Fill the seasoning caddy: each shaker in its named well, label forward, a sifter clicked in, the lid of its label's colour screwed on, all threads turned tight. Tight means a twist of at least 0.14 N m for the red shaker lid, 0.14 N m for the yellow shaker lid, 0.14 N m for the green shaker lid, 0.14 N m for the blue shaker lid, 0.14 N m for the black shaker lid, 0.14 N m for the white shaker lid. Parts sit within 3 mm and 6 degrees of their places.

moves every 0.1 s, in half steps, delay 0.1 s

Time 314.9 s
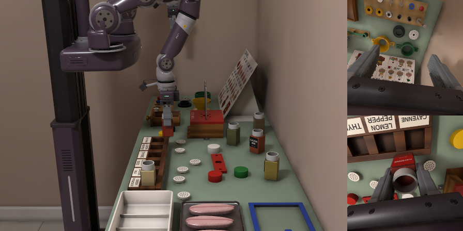C518 R489634643500600499499501600043e514512648 L498569802500600501503499600094e467465762

R463518518502506501500
R482512508
hold
R499500497500500500500
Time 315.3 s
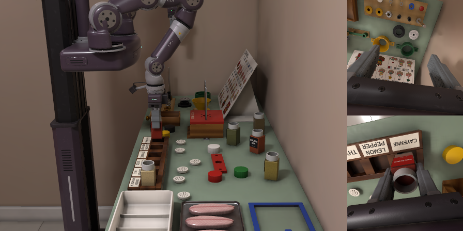C518 R480638648500600500504500600043e513520658 L498569802500600500503500600094e467465762

hold
R500500500
R502502505
R505502509500502500500
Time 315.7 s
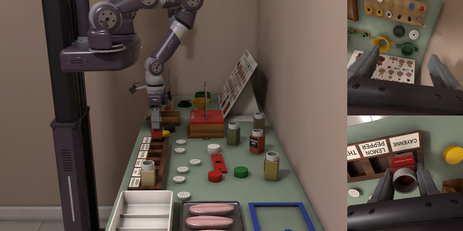C518 R481638648500600500504500600043e513520658 L498569802500600500503500600094e467465762

R504504506
R502506501
R499510497
R499516497
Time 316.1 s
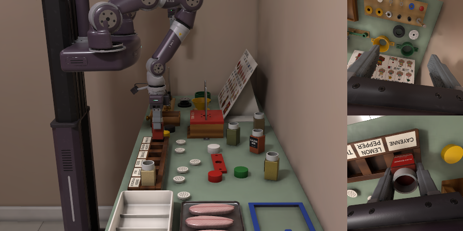C518 R482639650500600500505501600043e513521660 L498569802500600500503500600094e467465762

R498522499
R498526499
R498522499
R499516497
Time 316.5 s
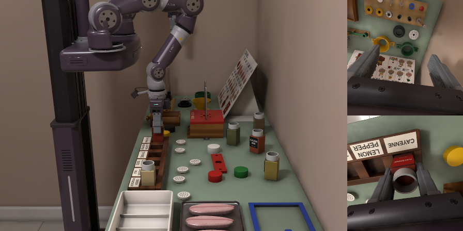C518 R482644650500600500505500600043e513526660 L498569802500600500503500600094e467465762

R499508497
hold
hold
R499502497500500500513
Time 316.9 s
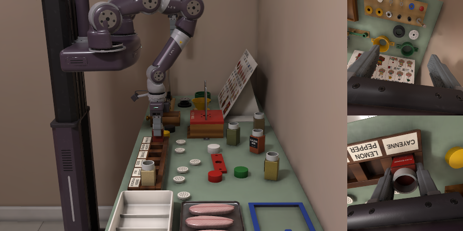C518 R482646650500600500505500600043e513528660 L498569802500600500503500600094e467465762

hold
hold
hold
R496488499
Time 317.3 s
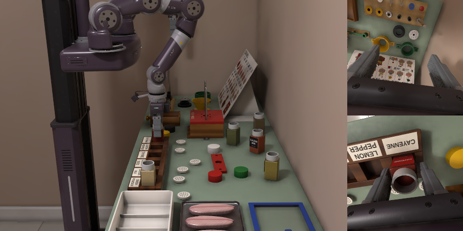C518 R482646650500600500505500600056e513528660 L498569802500600500503500600094e467465762

R498470499
R498456499
R498448499
R501450498
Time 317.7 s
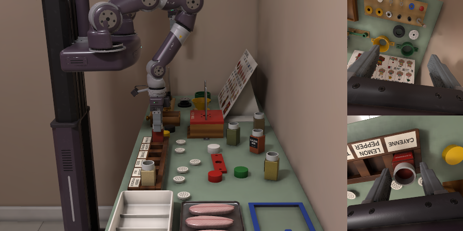C518 R482640650500600500505500600056e513523660 L498569802500600500503500600094e467465762

R504458500500498500500
R519472501500492500500
R536488506500486500500
R553504508500482500500
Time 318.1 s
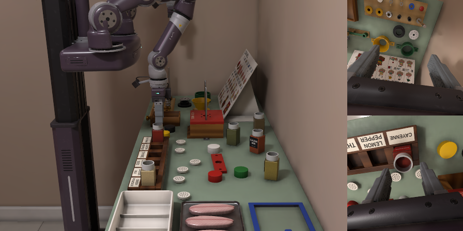C518 R485632650500600500501500600056e511512659 L498569802500600500503500600094e467465762

R560516511500480500500
R553520508500482500500
R538520507500486500500
R521514502
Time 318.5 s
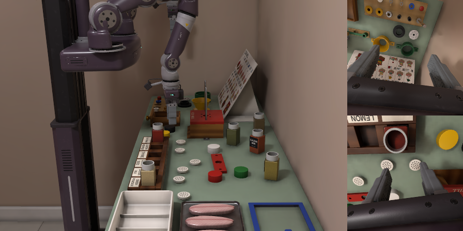C518 R496635653500600499488501599056e512510658 L498569802500600500503500600094e467465762

R506506500501498498500
hold
hold
hold
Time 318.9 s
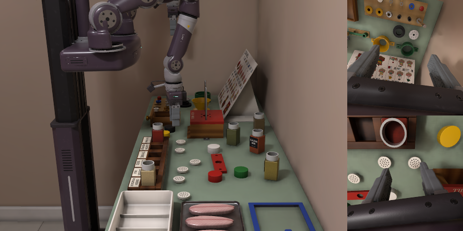C518 R498637653500600499486501599056e512512658 L498569802500600500503500600094e467465762

B503500500
B514499500
B528498500
R506502496 B542496501
B551496501
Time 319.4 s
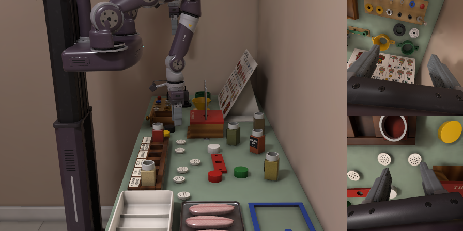C518 R502636653501600499486501599056e518512657 L501569802501600500503500600094e472465761

B556496501
B555496500
B551496500
B542497501
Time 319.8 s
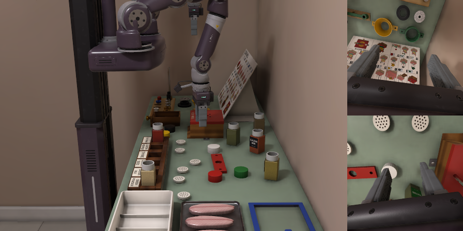C518 R526637650500600500486500599056e540512655 L526570799500600500503500600094e494465759

B529498501
B514499500
hold
hold
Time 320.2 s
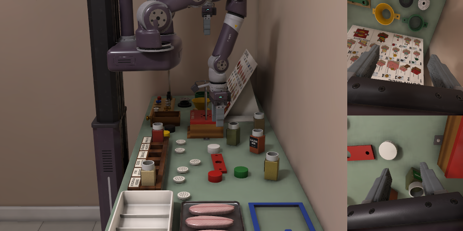C518 R540637649500600499486500599056e553512654 L539570798500600500503500600094e507465757

hold
hold
hold
hold
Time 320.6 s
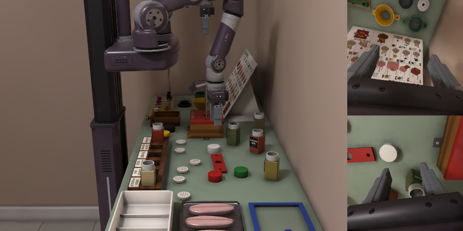C518 R538637649500600499486501599056e553512653 L537569798501600500503500600094e507465757

hold
hold
hold
hold
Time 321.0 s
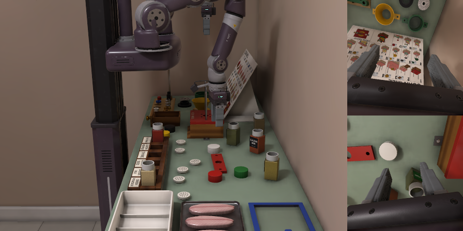C518 R539637649500600499486501599056e553512653 L538569798500600500503500600094e507465757

R511496494500494500500
R527494487500488500508
R551492475500476500500
R572494464502466501500
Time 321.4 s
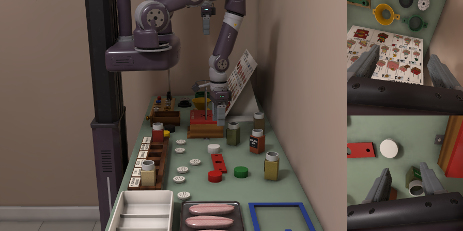C518 R541636648500600499482501598064e553511651 L538569798500600500503500600094e507465757

R595496456502456501500
R608498450500450500500
R592498459501458498500
R568498469501468498500
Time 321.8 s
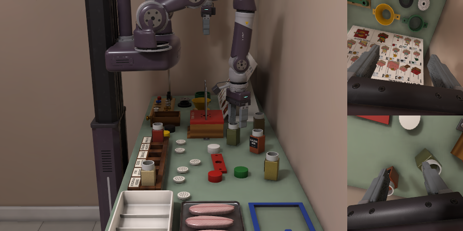C518 R560635639500600500454500589064e555509639 L538569798500600500503500600094e507465757

R553500476500474500500
R542500480500478500500
R532500485499484497500
R517500490499492497500
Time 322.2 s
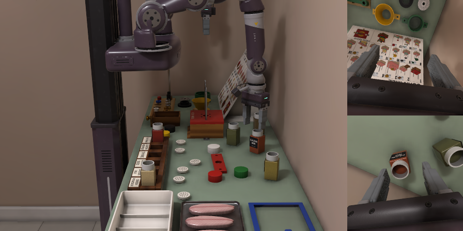C518 R573635634499600500436500577064e557511634 L538569798500600500503500600094e507465757

hold
hold
hold
hold
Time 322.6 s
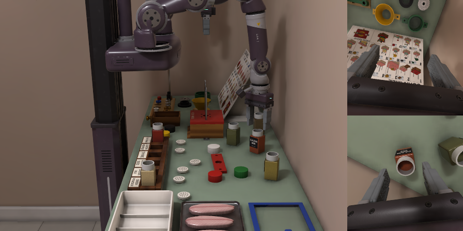C518 R575636633500600499434501575064e557511633 L538569798500600500503500600094e507465757

hold
R498500499
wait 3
R496518499
R496538499
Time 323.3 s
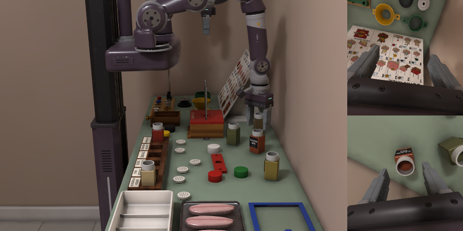C518 R575636633500600499434501575064e557511633 L538569798500600500503500600094e507465757

R497552497
R497554497
R496542499
R498524499500500500472
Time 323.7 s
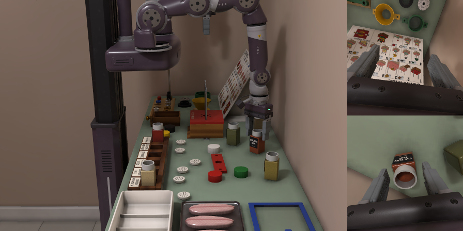C518 R575647632500600499434500575064e559521633 L538569798500600500503500600094e507465757

hold
R498502499
hold
hold
hold
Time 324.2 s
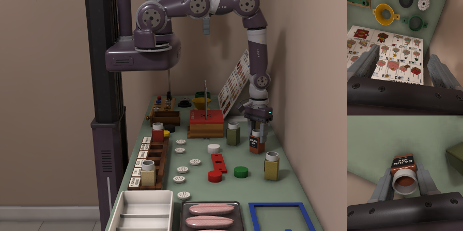C518 R575649633500600499434500575044e559524633 L538569798500600500503500600094e507465757

R499478497501500498490
R497458497
R488442493500504500500
R474436485500506500500
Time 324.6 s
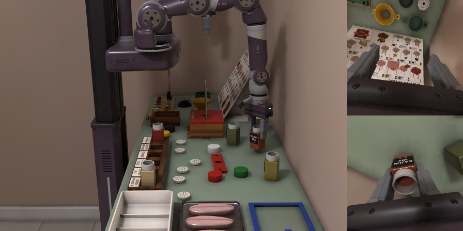C518 R574644632501600500434501575043e559520633 L538569798500600500503500600094e507465757

R449440471500510500500
R431448462501516503500
R430464459501516503500e462464466 Le502498501
R437480464499514502500e447482470 Le502498501
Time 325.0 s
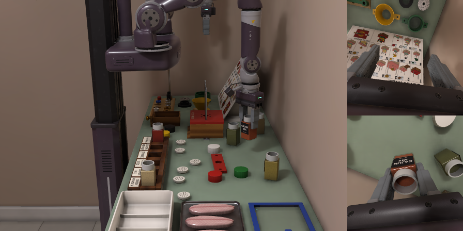C518 R564632626500600500441500581043e555507628 L538569798500600500503500600094e507465757

R442488468500512500500e439492474 Le502498501
R442488468500512500500e441490475 Le502496501
R424488457500518500500e427490467 Le501496503
R402488444499524502500e404492455 Le502496501
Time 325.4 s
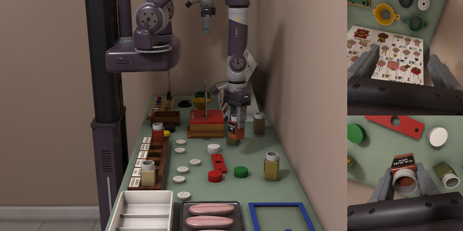C518 R551630619501600500449501586043e544504622 L538569798500600500503500600094e507465757

R384492435499526502500
R380496433499526502500
R380500433499528502500
R383502432499528502500
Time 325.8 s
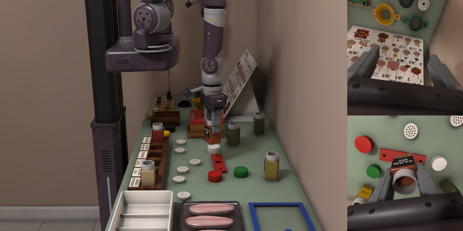C518 R528629606501600500466500594043e525502610 L538569798500600500503500600094e507464758

R385506433499528502500
R386508434499528502500
R387510432499526502500
R387512427499526502500
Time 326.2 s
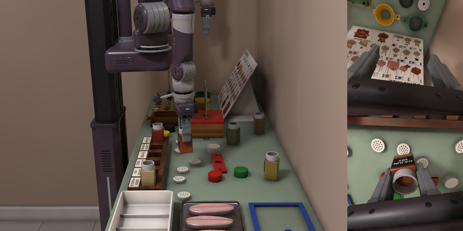C518 R503631592501600500485500599043e502504598 L538569798500600500503500600094e507464758

R394516432499524502500
R408520440499522502500
R432520454499516504500
R456520470499510504500
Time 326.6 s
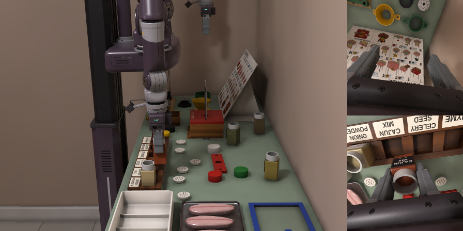C518 R482635580502600501502499600043e483508587 L538569797500600500503500600094e507464758

R477512482
hold
R499500497
hold
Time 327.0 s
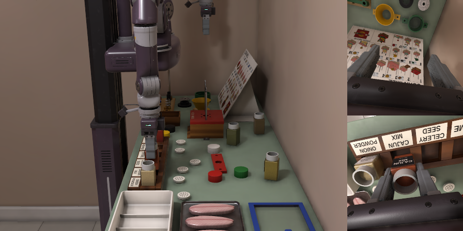C518 R478638577500600500504500600043e478512586 L538569798500600500503499600094e507464758

hold
R496500494
R492502488
R492502488
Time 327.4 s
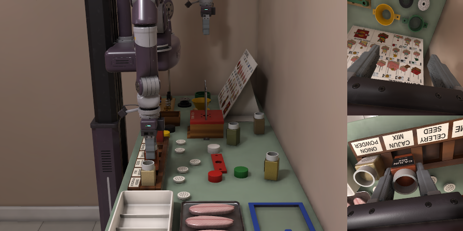C518 R477638576500600500504500600043e478512586 L538569798500600500503499600094e507464758

R496504494
R499508497
R502514501
R502520501
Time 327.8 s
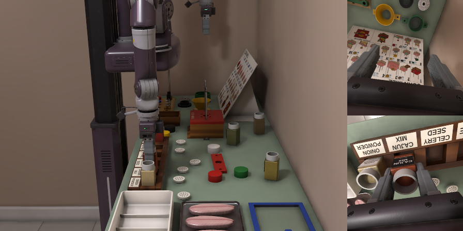C518 R476640575500600500504500600043e477513584 L538569797500600501503499600094e507464758

R500526500
R500526500499500497500
R500520500
R500510500
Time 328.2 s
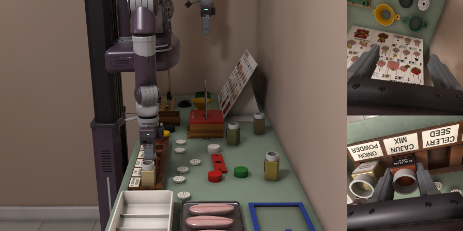C518 R476645575500600500505500600043e477518584 L538569798500600500503500600094e507464758

hold
hold
hold
R502500501500500500513
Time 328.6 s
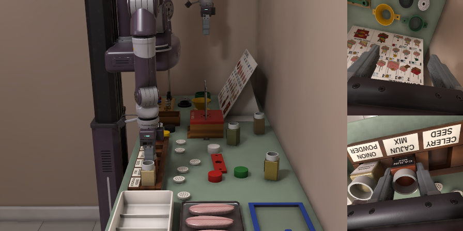C518 R476646575500600500505500600043e477520584 L538569798500600500503500600094e507464758

L499500497
R513496501 L497510486499504502500
R528492500500502500500 L495522470499510502500
R556488501500506500500 L492534445500518500500
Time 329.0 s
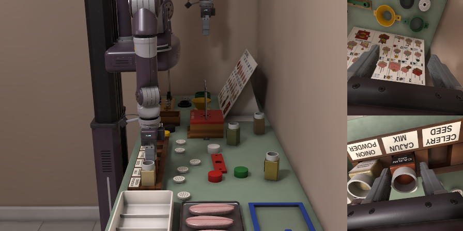C518 R478645575500600500505500600056e478519584 L537571796500600500505500600094e508464758

R584488501500508500508 L489542418498526499500
R610486500500510500500 L491548393498534499500
R627484501500510500500 L495552377500540500470
R637484502501512498500e623482478 L499554373500542500500e520502478
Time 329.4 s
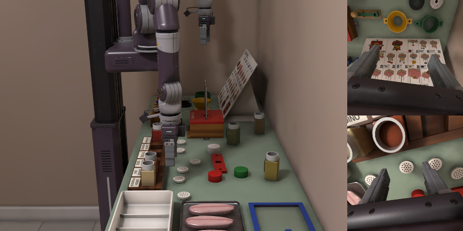C518 R497642575499600499511501599064e492517586 L536580777500600500525500597091e510464753

R639484501501512498500e625482478 L505556373498544499500e548516461
R639486503501512498500e615488496 L513560376498544499500e563528456
R638486505499512497500 L518562378498544499500
R640486506501512498500 L525564383498544499500
